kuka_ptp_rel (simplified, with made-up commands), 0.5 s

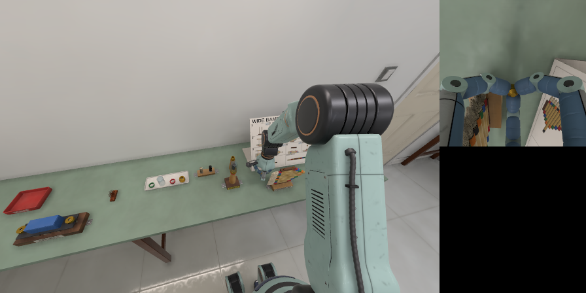R joints 14 29 106 1 37 12, 444 -125 51, -2 -3 -100, 89 -45 -1, 6, tips 0 -12 130, 10 6 131, -8 6 131. Torso joints 246. Base. Camera 55 192 698, 70 -16 -70, -22 -98 0

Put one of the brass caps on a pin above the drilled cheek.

PTP_REL {A1 1.25, A2 -10.34, A3 3.31, A4 0.78, A5 -3.47, A6 12.91}
GRIP(0.0)
